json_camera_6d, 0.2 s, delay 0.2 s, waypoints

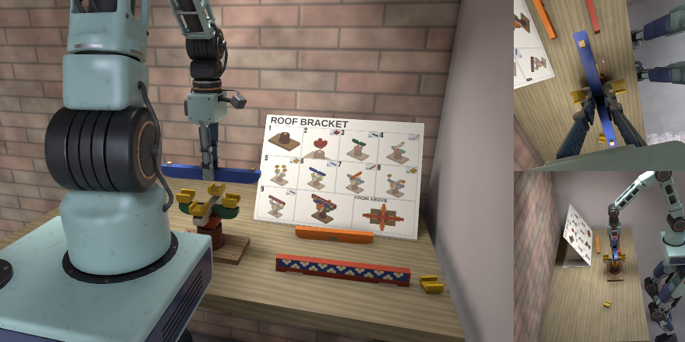R -109 -4 889, 0 94 34, -24 33 -91, 20. Base. Camera 524, 0 -94 -35
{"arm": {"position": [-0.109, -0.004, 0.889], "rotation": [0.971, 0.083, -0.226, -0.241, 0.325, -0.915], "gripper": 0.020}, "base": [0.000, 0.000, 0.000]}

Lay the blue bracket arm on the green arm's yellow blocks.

{"arm": {"position": [-0.119, 0.018, 0.903], "rotation": [0.970, 0.089, -0.225, -0.242, 0.327, -0.914], "gripper": 0.012}, "base": [0.000, 0.000, 0.000]}
